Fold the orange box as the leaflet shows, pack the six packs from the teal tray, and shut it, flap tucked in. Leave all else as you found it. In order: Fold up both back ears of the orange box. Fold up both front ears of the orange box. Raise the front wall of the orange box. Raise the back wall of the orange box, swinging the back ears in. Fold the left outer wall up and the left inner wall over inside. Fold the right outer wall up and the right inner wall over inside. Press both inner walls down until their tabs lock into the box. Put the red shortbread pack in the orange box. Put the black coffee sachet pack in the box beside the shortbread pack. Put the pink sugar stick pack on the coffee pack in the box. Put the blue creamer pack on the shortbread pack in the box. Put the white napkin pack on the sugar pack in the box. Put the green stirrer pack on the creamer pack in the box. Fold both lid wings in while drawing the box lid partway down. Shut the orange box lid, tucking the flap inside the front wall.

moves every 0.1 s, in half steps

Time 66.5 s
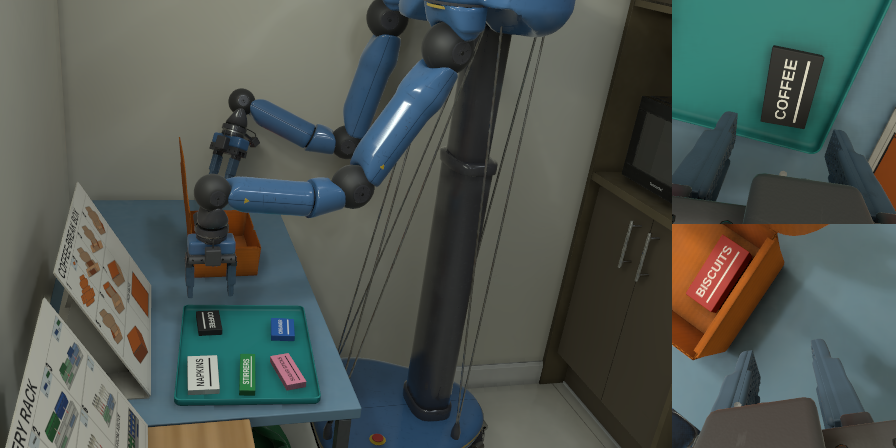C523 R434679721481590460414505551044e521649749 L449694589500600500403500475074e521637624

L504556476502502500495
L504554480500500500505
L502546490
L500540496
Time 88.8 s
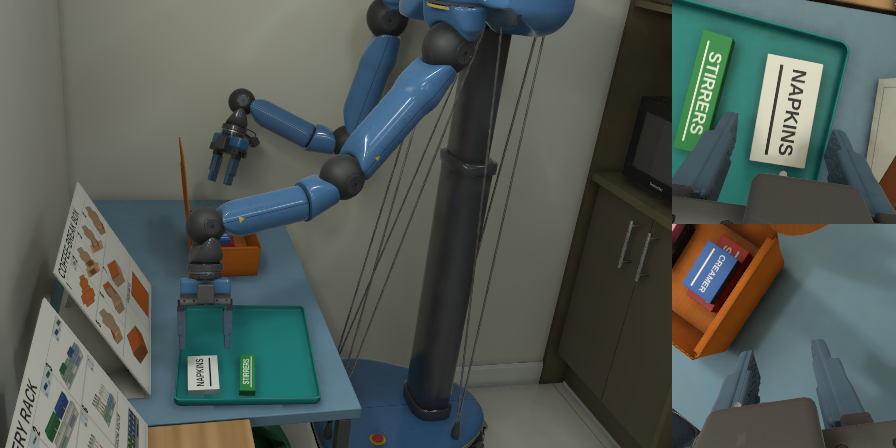C523 R434679721481590460414505551044e521649749 L454697542508591460402500480073e515627611

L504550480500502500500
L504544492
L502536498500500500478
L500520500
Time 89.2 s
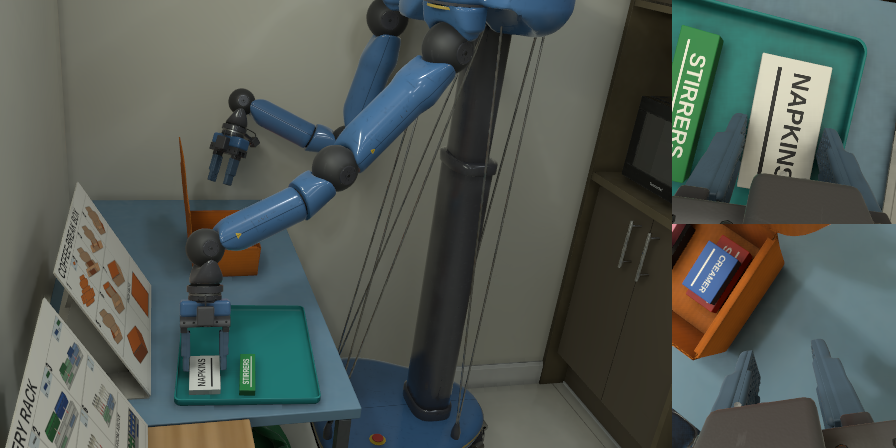C523 R434679721481590460414505551044e521649749 L455706540508591460402500481060e510621606

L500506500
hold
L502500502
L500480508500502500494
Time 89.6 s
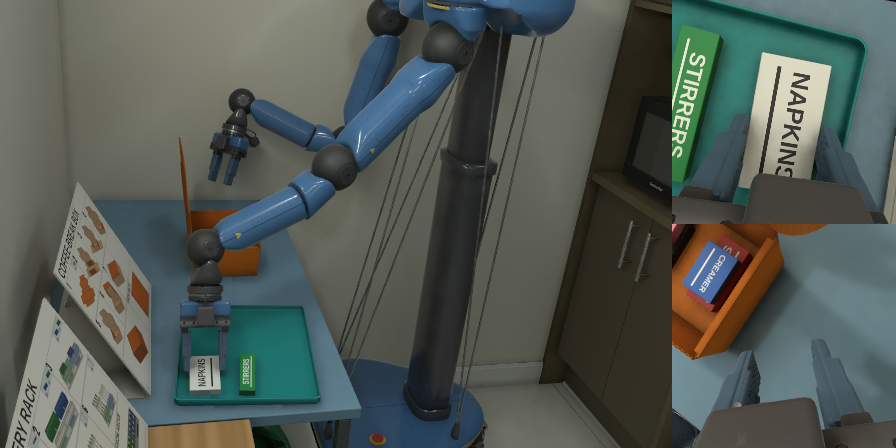C523 R434679721481590460414505551044e521649749 L455706540508591460402500481057e510620606

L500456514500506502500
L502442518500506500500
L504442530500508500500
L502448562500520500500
